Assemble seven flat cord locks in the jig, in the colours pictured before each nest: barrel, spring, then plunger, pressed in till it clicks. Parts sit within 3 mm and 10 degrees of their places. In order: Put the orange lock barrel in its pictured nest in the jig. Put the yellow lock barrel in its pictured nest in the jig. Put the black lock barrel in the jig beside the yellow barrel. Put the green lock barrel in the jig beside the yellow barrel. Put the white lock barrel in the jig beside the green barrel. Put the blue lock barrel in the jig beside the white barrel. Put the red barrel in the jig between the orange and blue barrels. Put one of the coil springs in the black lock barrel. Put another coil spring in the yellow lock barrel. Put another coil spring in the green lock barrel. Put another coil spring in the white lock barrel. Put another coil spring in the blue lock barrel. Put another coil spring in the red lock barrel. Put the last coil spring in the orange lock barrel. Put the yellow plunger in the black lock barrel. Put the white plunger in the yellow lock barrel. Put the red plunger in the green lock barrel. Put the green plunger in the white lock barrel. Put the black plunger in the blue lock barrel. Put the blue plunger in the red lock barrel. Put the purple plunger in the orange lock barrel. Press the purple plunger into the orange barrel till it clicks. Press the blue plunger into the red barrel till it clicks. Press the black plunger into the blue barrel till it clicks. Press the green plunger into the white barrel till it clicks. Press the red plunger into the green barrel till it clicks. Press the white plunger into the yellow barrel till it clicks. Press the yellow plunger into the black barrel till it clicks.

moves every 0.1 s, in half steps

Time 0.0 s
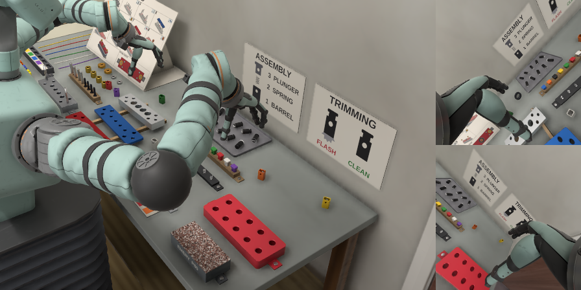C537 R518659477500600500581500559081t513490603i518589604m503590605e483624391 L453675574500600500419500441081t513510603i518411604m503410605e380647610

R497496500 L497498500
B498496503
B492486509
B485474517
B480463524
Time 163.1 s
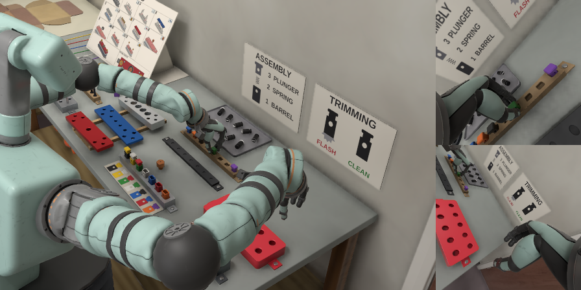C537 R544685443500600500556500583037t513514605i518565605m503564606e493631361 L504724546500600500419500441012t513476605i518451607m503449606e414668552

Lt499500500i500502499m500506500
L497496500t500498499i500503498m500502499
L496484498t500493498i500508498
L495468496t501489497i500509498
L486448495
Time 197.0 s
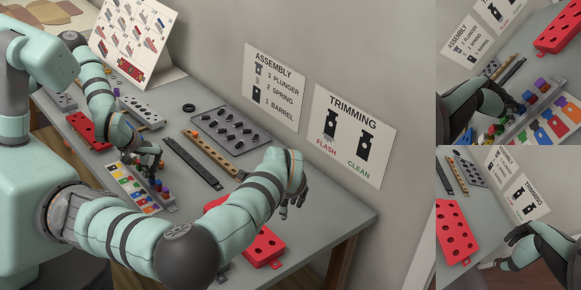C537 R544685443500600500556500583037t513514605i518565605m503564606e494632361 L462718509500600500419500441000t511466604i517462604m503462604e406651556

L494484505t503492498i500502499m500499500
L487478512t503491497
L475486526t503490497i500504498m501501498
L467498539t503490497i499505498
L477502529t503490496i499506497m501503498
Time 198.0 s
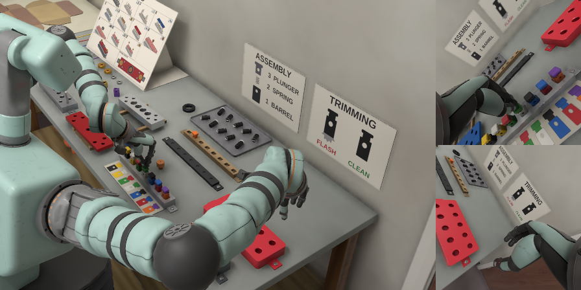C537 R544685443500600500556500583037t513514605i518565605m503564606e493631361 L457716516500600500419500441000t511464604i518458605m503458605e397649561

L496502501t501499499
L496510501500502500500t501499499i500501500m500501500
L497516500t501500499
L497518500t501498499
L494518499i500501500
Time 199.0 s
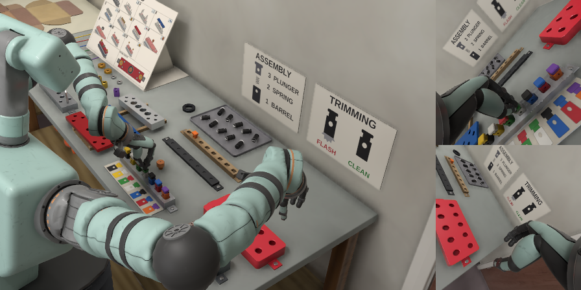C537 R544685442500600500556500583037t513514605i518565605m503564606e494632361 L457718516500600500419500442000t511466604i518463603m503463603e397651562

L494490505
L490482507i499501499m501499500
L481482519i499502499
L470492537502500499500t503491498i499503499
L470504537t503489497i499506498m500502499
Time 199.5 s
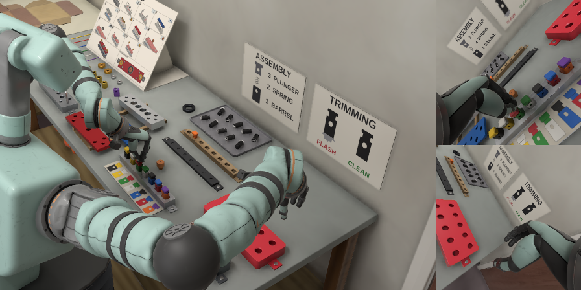C537 R544685442500600500556500583037t513514605i518565605m503564606e493631361 L453716522500600500419500442000t511464604i518459605m504459605e390650564

L483512517t503488496i499507497m500503498
L495514504
L500516500t503493498i500505498m500502499
L499518498t503495498m500503499
L497520500m500503500
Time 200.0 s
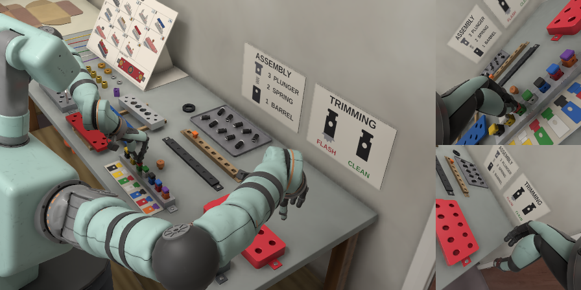C537 R544685442501600500556500583037t513514605i518565605m503564606e493631361 L452718523501600501419501442000t511465604i518462604m503461604e388652565

L496520501
hold
L496514501
L496500501
L494490502
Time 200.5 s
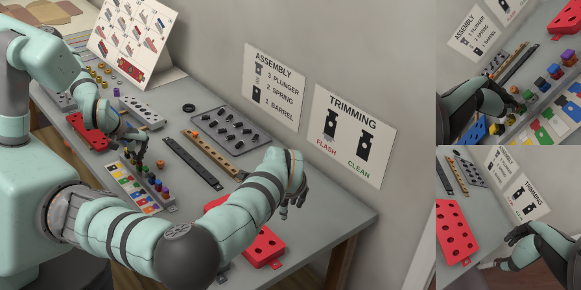C537 R544685443500600500556500583037t513514605i518565605m503564606e494632361 L452718524500600500419500442000t511466604i518461604m503461604e387652566

L490482507t502495499i499500500m500498500
L481482519t502491497i499503499m500500499
L469492535t502491497i499504498
L472504536t503490497i499506498m501503499
L486512518t503489496i499507497m501503498
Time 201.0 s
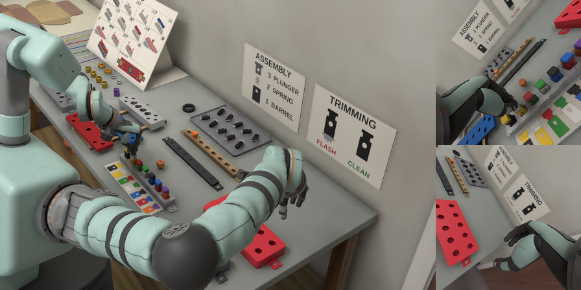C537 R544685443501600500556500583037t513514605i518565605m503564606e493631361 L447717531500600500419500442000t511463604i518459605m503459605e377651568

L495516504t503489496m501504498
L499516498i499508497
L499516498t502494498i499506498
L497520500t502495498i499505498m500503500
L497520500
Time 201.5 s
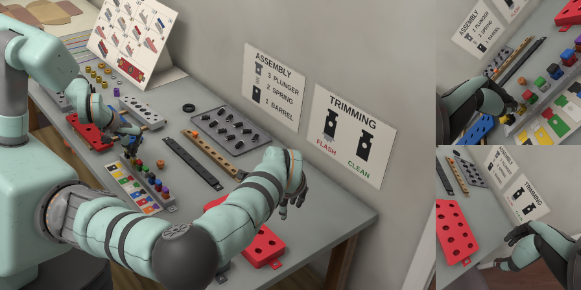C537 R544685442501600500556500583037t513514605i518565605m503564606e494631361 L447718531501600501419501442000t511465604i518462604m504461604e377653568

hold
L497512500
L496500501
L494490502
L492480506t502495498i500499500m500498500
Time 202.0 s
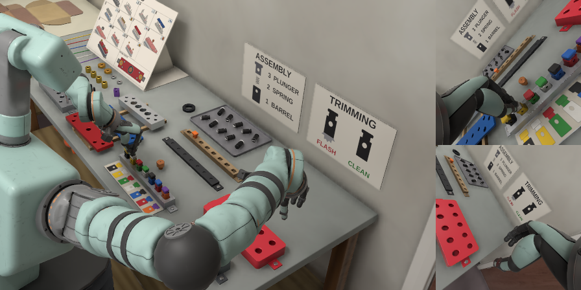C537 R544685443500600500556500583037t513514605i518565605m503564606e494632361 L446717531500600500419500442000t511466604i518462604m504461605e376652568

L481482519
L469494535t502493498i499501500m500500499
L471504534t503489497i499504499m500502499
L484510519t503488497i499505498m500503499
L496516505t503488496i499507497m500504498
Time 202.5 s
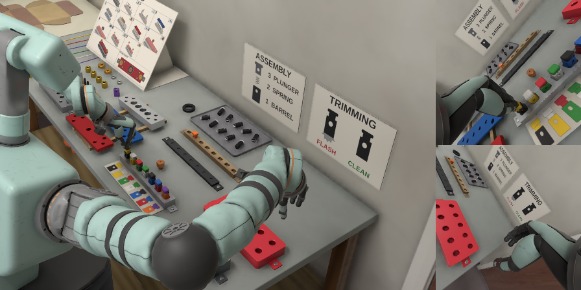C537 R544685443501600500556500583037t513514605i518565605m503564606e493631361 L441717538500600500419500442000t511464604i517460605m504459605e366651569

L500518500t503490496i499506497m500503498
L498516497t503494498i500505498m500503500
L497520500m500503500
L497520500
hold
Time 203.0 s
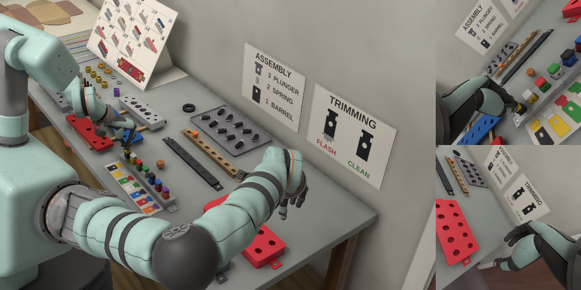C537 R544685442500600500556500583037t513514605i518565605m503564606e494632361 L442718538501600501419501442000t510466604i518462604m503461604e366653569

L497514500i499503499
L497502500
L497490500
L496482498
L498480497t502497499i500499500m500499499
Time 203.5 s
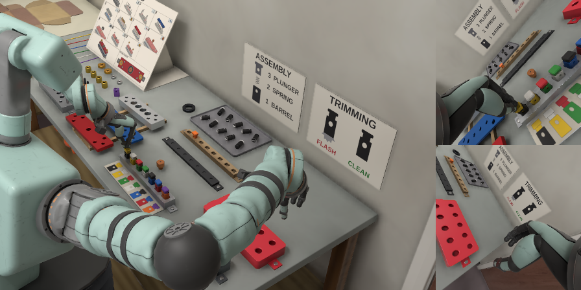C537 R544685443500600500556500583037t513514605i518565605m503564606e493632361 L442716538500600500419500442000t511465604i518461604m503460605e366651569

L498486497m500499499
Lt502496499
L497498500t503492497i499503499m501502499
Lt503490497i499504499
Lt503489496i499505498m501503499
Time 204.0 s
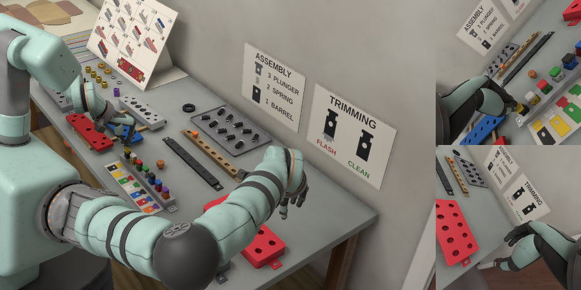C537 R544685443500600500556500583037t513514605i518565605m503564606e493632361 L441715538500600500419500442000t511464604i517460605m504459605e365650569

Lt503494498i500502499m500502499
Lt502497499i500501500m500501500
Lt502498499
Li500501500
Lt501502500i501496501m500496500
L497494500t501514501i501486502m499486501
L497492500t501522500i501476501m500478500
L497490500t501523500i500475500m500478500
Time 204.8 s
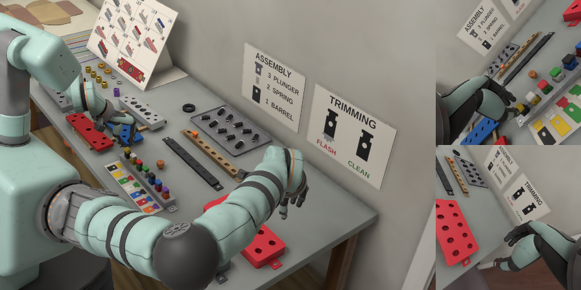C537 R544685443500600500556500583037t513514605i518565605m503564606e493631361 L441714538500600500419500442022t512479605i519445608m503443606e365650569

L496488501t500515500
L492488503t500507500
L488492504t501502500i499497499
L486494505500498500500
L486496505
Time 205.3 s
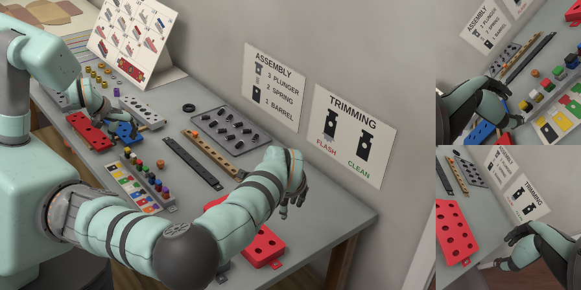C537 R544685443500600500556500583037t513514605i518565605m503564606e493631361 L439712539500600500419500441044t513489604i518432605m503432606e362648568

L486498505
L488498504
L490496503
L491498502
L491498502
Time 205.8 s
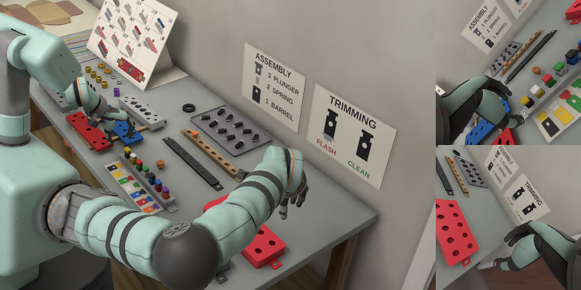C537 R544685443500600500556500583037t513514605i518565605m503564606e493631361 L437712540500600500419500441044t513489604i518432605m503432606e359648568

L492498503
L492498503
hold
L496498501
hold
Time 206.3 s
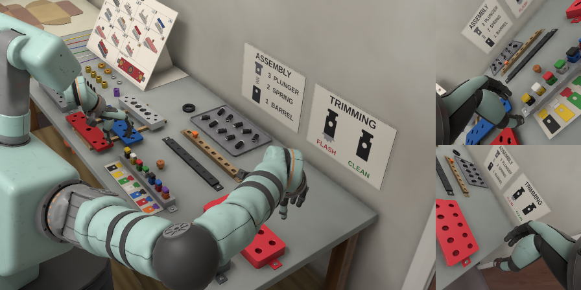C537 R544685443500600500556500583037t513514605i518565605m503564606e493632361 L436712541500600500419500441044t513489604i518432605m503432606e357648568

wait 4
L499498498
hold
hold
L499490498t500501500i500499500m500499500
L499482498t500507500i500493500m500493500
L497474500t500512500i500488500m500488500
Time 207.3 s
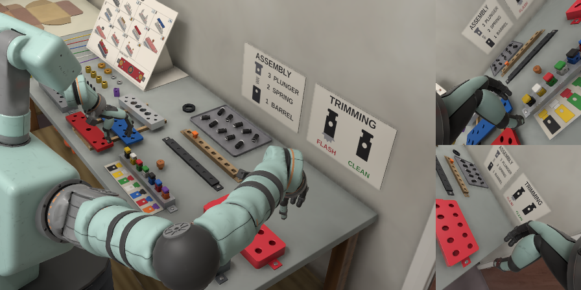C537 R544685443500600500556500583037t513514605i518565605m503564606e493632361 L436711540500600500419500441047t513490604i518431605m503431606e357647568

L496466501t500515500i500484500m500483499
L496456505t500516499i500487500m500484500
L494448512
L489448523i500495499m500494500
L487456532
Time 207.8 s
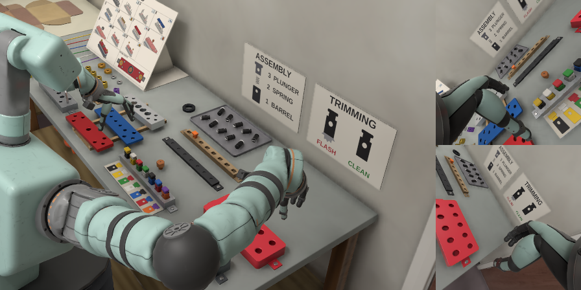C537 R544685443500600500556500583037t513514605i518565605m503564606e493631361 L435699543500600500419500441081t513510603i518414605m503411606e351641565

L486468538
L486482538
L488490534
L490494530
L491496522
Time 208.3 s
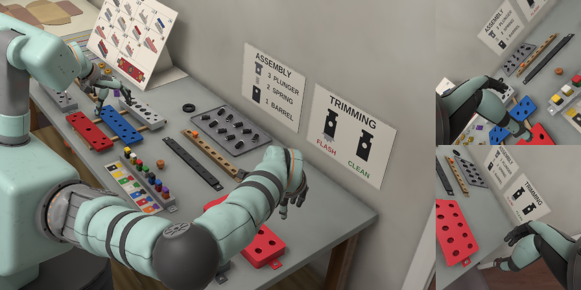C537 R544685443500600500556500583037t513514605i518565605m503564606e493632361 L432695553500600500419500441081t513510603i518411604m503410606e342641562

L494498515500500500500
L496498508
hold
hold
hold
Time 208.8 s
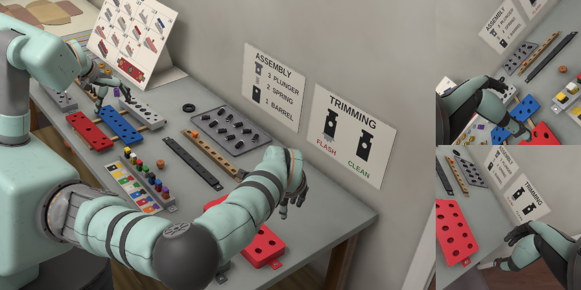C537 R544685443500600500556500583037t513514605i518565605m503564606e493632361 L431695555500600500419500441081t513510603i518411604m503410606e340641562

hold
hold
hold
hold
hold
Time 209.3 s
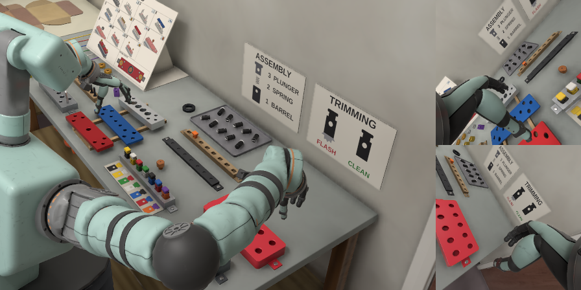C537 R544685443500600500556500583037t513514605i518565605m503564606e493632361 L431695555500600500419500441081t513510603i518411604m503410606e340641562

done
